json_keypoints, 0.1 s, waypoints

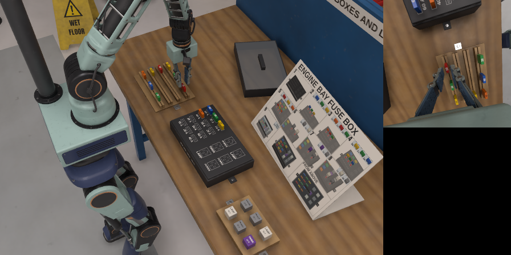R 391 129 75, 0 0 -100, -100 -1 0, 22. Base. Camera -72 -873 1156, 28 56 -78, 89 -45 -1
{"arm": {"points": [391.5, 129.0, 195.1, 412.5, 129.1, 75.1, 370.4, 128.8, 75.1]}, "base": [0.0, 0.0, 0.000]}

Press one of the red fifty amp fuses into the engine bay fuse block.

{"arm": {"points": [392.2, 129.2, 175.7, 413.5, 129.0, 55.8, 371.4, 128.7, 55.7]}, "base": [0.2, 0.3, 0.000]}
